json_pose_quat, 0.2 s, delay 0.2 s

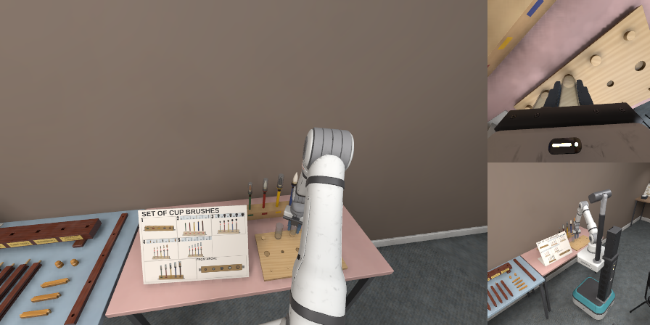R 503 -222 59, -1 0 -100, -62 -78 0, 30. Base. Camera 11 131 819, 81 -18 -56, -22 -98 0
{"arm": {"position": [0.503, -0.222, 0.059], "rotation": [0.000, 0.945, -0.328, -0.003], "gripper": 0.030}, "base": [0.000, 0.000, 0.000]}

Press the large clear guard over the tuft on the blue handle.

{"arm": {"position": [0.525, -0.229, 0.155], "rotation": [0.000, 0.945, -0.328, -0.004], "gripper": 0.001}}
